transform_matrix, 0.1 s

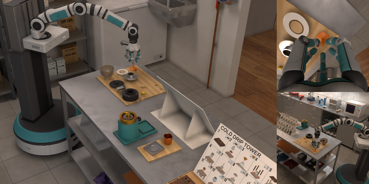R 733 218 868, 0 0 -100, 81 58 0, 38, tips 0 -26 146, 25 -8 147, 16 22 146, -15 22 147, -26 -8 147. Base. Camera 1774 -1989 2146, -35 77 -54, 91 42 1
matrix: -0.579 0.815 0.000 0.733 0.815 0.579 -0.001 0.218 -0.001 -0.001 -1.000 0.868; gripper: 0.038; thumb: 0.000 -0.026 0.146; index: 0.025 -0.008 0.147; middle: 0.016 0.022 0.146; ring: -0.015 0.022 0.147; little: -0.026 -0.008 0.147
base: 0.000 0.000 0.000

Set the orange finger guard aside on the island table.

matrix: -0.580 0.815 0.001 0.733 0.815 0.580 -0.001 0.218 -0.001 0.000 -1.000 0.851; gripper: 0.029; thumb: 0.000 -0.022 0.146; index: 0.021 -0.007 0.147; middle: 0.014 0.019 0.146; ring: -0.013 0.018 0.147; little: -0.021 -0.006 0.147
